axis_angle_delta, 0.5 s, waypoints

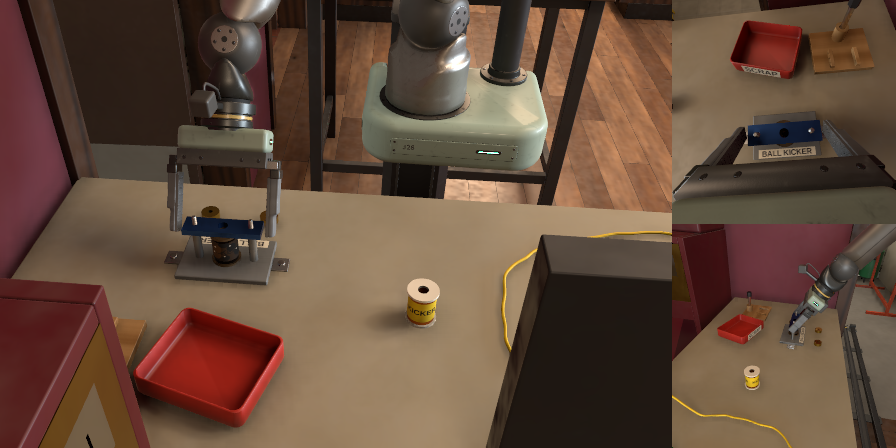R 514 -253 63, 55 1 -84, 2 -100 0, 110. Camera 1155 -41 601, -77 -8 -63, -11 99 1

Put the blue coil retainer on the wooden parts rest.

position: 0.0 0.0 0.6; gripper: 8.9
